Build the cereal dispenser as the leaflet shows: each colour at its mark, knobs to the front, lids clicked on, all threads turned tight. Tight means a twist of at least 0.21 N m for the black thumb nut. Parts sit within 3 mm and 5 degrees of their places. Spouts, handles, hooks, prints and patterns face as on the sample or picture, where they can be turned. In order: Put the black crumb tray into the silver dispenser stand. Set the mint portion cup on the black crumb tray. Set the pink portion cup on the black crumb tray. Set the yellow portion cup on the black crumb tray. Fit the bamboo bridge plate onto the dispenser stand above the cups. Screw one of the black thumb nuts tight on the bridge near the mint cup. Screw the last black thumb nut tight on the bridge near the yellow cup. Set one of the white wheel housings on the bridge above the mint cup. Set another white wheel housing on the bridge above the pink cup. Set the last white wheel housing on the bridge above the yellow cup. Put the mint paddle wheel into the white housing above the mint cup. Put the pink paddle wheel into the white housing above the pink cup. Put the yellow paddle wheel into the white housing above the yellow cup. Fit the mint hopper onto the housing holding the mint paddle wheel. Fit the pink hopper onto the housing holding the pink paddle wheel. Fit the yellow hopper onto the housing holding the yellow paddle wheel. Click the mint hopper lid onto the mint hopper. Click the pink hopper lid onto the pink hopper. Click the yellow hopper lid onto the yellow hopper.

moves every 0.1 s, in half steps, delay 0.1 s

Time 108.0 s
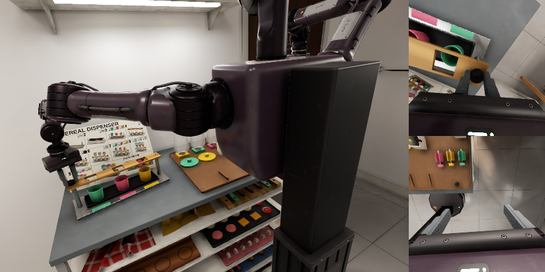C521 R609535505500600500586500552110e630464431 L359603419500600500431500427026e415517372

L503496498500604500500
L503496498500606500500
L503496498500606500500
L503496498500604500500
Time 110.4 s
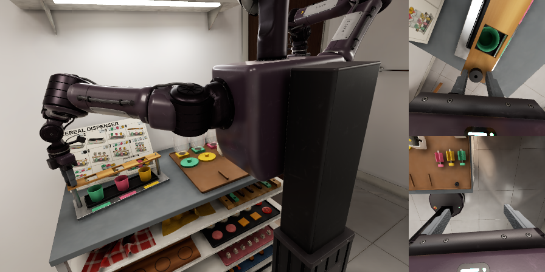C521 R610536505500600500585500552110e630464431 L360603418500600500582500443036e416513372

hold
L503498498
hold
hold
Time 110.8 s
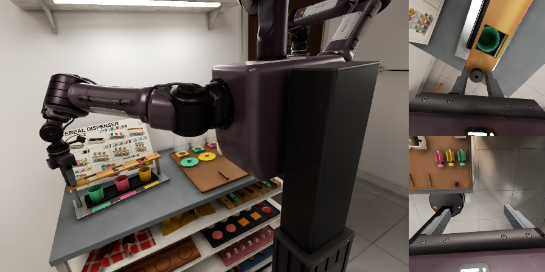C521 R609536505500600500585500552110e630464431 L359603419500600500582500443036e416513373

hold
hold
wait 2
L502500499
hold
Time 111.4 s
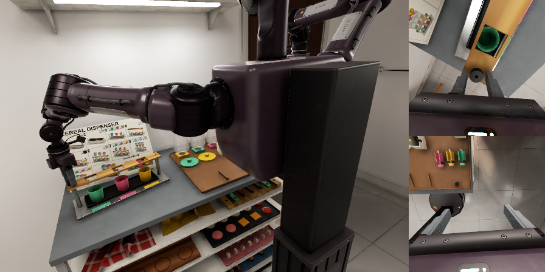C521 R609536505500600500585500552110e630464431 L359603419500600500582500443036e416513373

hold
hold
L503500498500486500500
L503502498500464500500
L502502499500436500500
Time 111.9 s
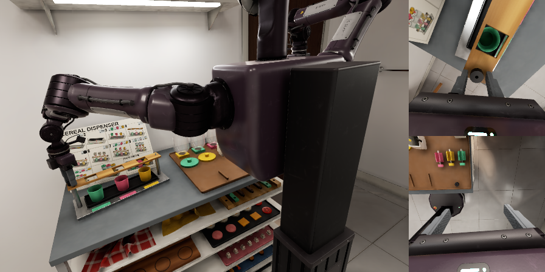C521 R610536505500600500585500552110e630464431 L359603419500600500585500447036e416513373

L502500499500412500500
L502498499500400500500
L503498498500398500500
L503498498501398502500
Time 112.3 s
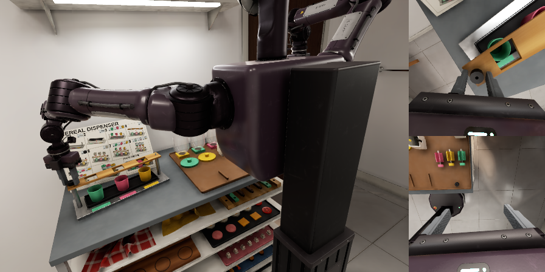C521 R609536505500600500585500552110e630464431 L359604419500600500600500505036e415516373

L503498498501398502500
L503498498500398500500
L502498499500398500500
L502498499500398500500e500502507
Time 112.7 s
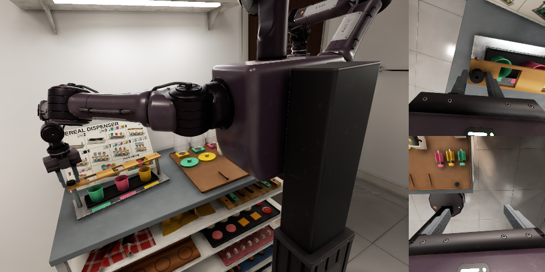C521 R610536505500600500585500552110e630464431 L359604419500600500568500573036e415519372

L503498498500398500500
L504496499500398500500e500502507
L503498498500398500500
L503498498500398500500e501502509
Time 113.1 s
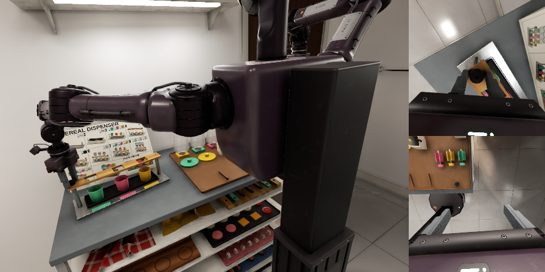C521 R609536505500600500585500552110e630464431 L359604419500600500497500600036e415520372

L503498498500398500500
L502498499500398500500e499498506
L503500498500398500500
L504496499500398500500e500502507
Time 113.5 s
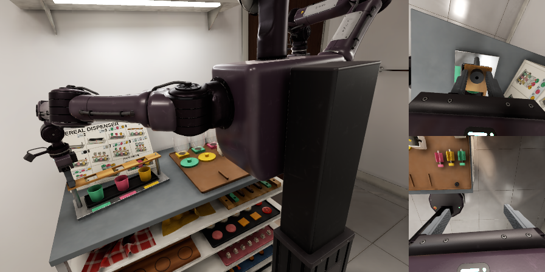C521 R610536505500600500586500552110e630464431 L359604419500600500428500569036e415520372

L503498498500398500500e500498507
L503498498500398500500
L503498498500398500500e502498506
L503498498500398500500
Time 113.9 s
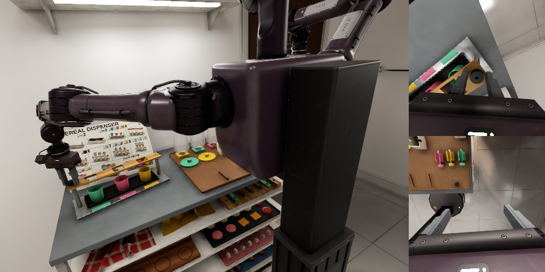C521 R610536505500600500586500552110e630463431 L359604419500600500400500499036e415520372

L502496499500398500500e500500507
L502498499500398500500
L503498498500398500500e500500507
L503500498500398500500
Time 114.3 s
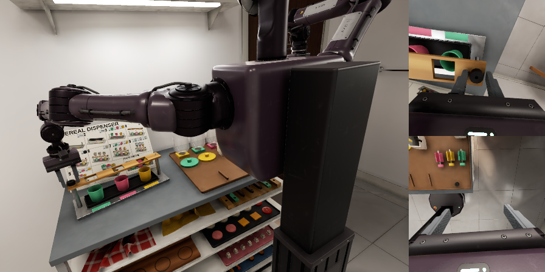C521 R609535505500600500585500552110e630464431 L359604419500600500429500429036e415520373

L502498499501398502464e500504503
L503498498500398500500
L503498498500404500500
L504498499500440500500
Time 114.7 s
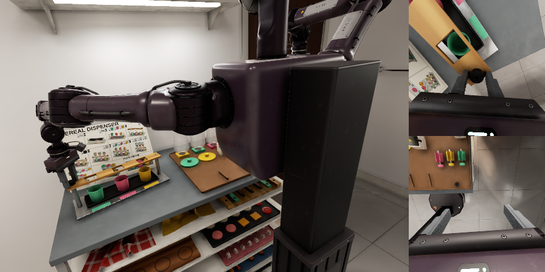C521 R610535505500600500586500552110e630463431 L359604419500600500499500400034e415520372

L503498498500480500500
hold
hold
hold
hold
